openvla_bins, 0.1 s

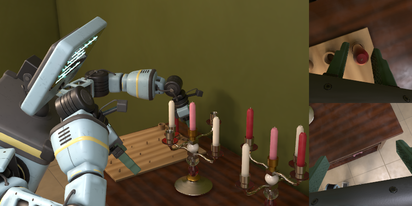R -68 142 1213, 57 67 48, 34 33 -88, 110. L 160 110 1950, 41 85 33, -3 37 -93, 37. Base. Camera 928, -4 -93 -37

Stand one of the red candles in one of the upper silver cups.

128 128 128 128 128 128 255 128 128 128 128 128 128 27 128 128 128
